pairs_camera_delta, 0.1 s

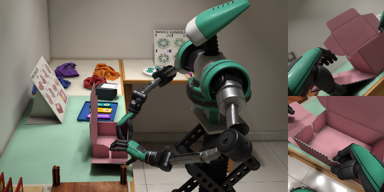R -78 214 1896, 23 97 -5, -97 22 -11, 0, tips 16 42 124, 23 55 125, 5 54 124, -12 53 121, -27 53 109. L -105 252 1693, -78 41 47, 51 85 9, 74, tips 16 -1 125, 21 -90 126, 4 -90 125, -13 -91 122, -27 -92 108. Base. Camera 1688, 3 -94 -35

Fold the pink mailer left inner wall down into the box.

R: position x=+1 y=+4 z=+2 rotation rx=+0.1 ry=+0.0 rz=+0.1 thumb thumb_x=+1 thumb_y=+27 thumb_z=-13 index index_x=-3 index_y=-15 index_z=-7 middle middle_x=+0 middle_y=-8 middle_z=-4 ring ring_x=+0 ring_y=-3 ring_z=-1 | L: position x=-1 y=-1 z=-1 grip=-2 thumb thumb_x=-1 thumb_y=-2 thumb_z=+0 index index_x=+0 index_y=+0 index_z=+0 middle middle_x=+0 middle_y=+0 middle_z=+0 ring ring_x=+0 ring_y=+1 ring_z=+0 little little_x=+0 little_y=+0 little_z=+0 | base forward=+0 left=+0 turn_left=+0.0
